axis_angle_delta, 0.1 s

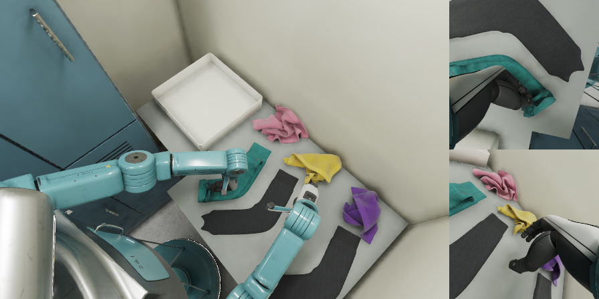R 541 -298 903, 0 0 -100, 100 0 0, 60, tips 15 9 124, 21 84 125, 4 84 125. L 429 -12 838, -48 63 -60, -36 48 80, 0, tips 15 -39 125, 21 -51 126, 6 -44 125. Base. Camera 266 -257 1744, 31 30 -90, 57 -82 -7

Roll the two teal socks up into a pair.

right position: 0.0 0.0 0.0; gripper: 5.9; thumb: 0.0 0.0 0.0; index: 0.0 0.0 0.0; middle: 0.0 0.1 0.0
left position: 0.1 0.0 -0.2; rotation: 0.77 0.34 0.53 0.8; gripper: 0.0; thumb: 0.3 -3.3 -1.6; index: -0.3 2.2 -1.0; middle: -0.1 0.7 -0.4
base: 0.0 0.0 0.0
